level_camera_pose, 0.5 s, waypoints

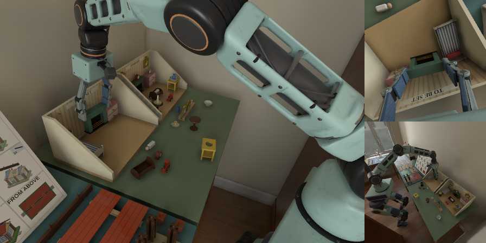R -234 418 621, -12 99 7, -48 0 -88, 83. Base. Camera 557, 6 58 81, 100 -10 0
R441604405488599507452500412083 B500500500

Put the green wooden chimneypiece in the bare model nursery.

R434610411484599506464500407079
